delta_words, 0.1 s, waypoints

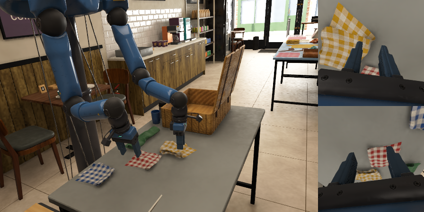R -154 508 868, 13 97 23, -91 2 42, 61. L 61 577 1025, -1 100 -1, -25 -1 -97, 35. Base. Camera 1451, -3 34 94, 100 7 0

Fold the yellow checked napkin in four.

R right 0 tipaway 0 L left 1 down 14 away 1 tipaway 1 cw 5 tipleft 1 B500499500
